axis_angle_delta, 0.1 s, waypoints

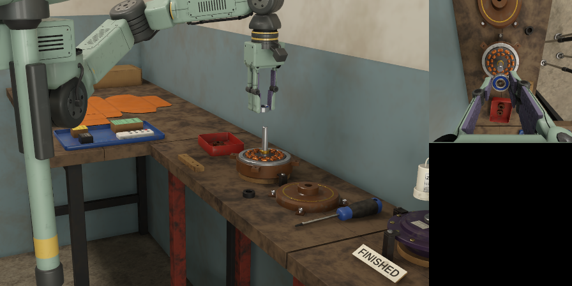R 666 -214 981, 0 0 -100, -93 36 0, 33. Base. Camera -400 -1068 1282, 69 66 -28, 69 -72 0

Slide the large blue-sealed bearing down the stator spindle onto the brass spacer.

position: -0.3 -0.9 -0.8; rotation: -0.97 0.24 -0.04 1.0; gripper: 0.0
base: 0.0 0.0 0.0
